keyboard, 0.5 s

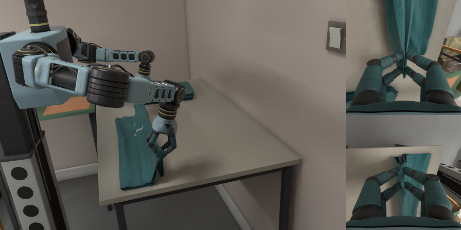R -94 532 969, -29 95 -7, -93 -30 -22, 1, tips 19 -11 128, 19 6 127, -19 8 128, -19 -8 128. L -220 532 1550, -29 95 -7, -93 -30 -22, 0, tips 19 11 128, 19 -6 127, -19 -8 128, -19 9 128. Base. Camera 643, -3 38 92, 100 9 0

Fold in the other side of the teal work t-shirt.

R> d32 f36 w8 x1 L> d32 f35 w7 x1
